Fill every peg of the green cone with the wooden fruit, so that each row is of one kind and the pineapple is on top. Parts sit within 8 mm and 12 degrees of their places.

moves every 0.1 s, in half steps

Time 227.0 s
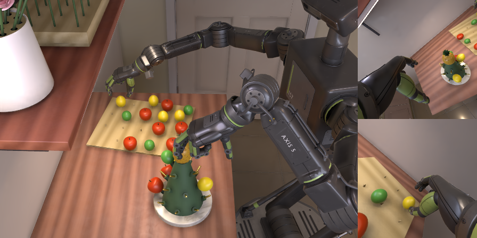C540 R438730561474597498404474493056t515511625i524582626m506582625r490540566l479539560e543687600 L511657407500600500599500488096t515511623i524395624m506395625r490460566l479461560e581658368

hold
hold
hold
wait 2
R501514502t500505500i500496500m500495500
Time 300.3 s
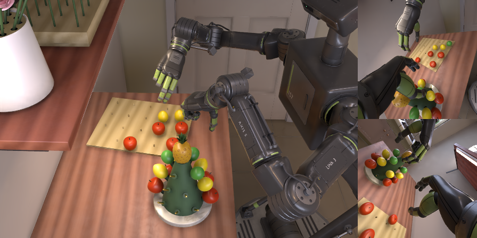C540 R485680497460589479488472405058t515510624i523583626m506583626r490541566l478539559e533683588 L512682465501600506573503431064t515493624i524414625m506413625r490460566l479461560e558669383

R443482560473518486500 L491550594501520502500
R443484557471518487500 L490550595501522502500e454520563
R446488554471518487500 L486550593499522503500
R448488550473518486500 L485552591499522503500
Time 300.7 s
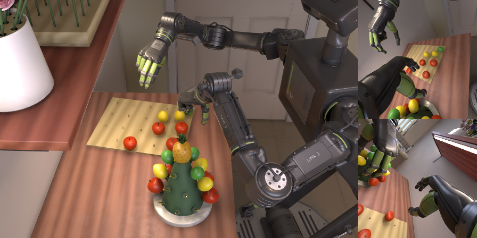C540 R472677509466587465472455415058t515510624i523583626m506583626r490541566l478539559e537686593 L509693486501600505561503420064t515493624i524414625m506413625r490460566l479461560e548673397

R451490546474518488500 L484554589499522503500
R451490543475516489500 L481558589498522504500
R458492539480510491500 L480560582497522502500
R467490531487506494500 L479562578497524502500
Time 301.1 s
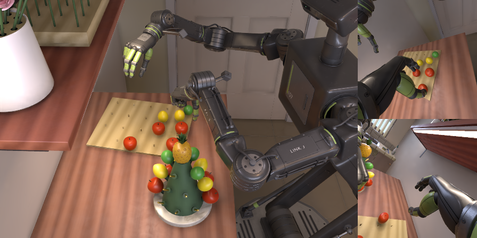C540 R462675519470583453459444428058t515510624i523583626m506583626r490541566l478539559e538689594 L504706505501600502546502411064t515493624i524414625m506413625r490460566l479461560e540679413

R484494516 L479564566497520502500
R498496504500502500500 L483564553498516501500
L488560535499512503500
L494556520e501524525
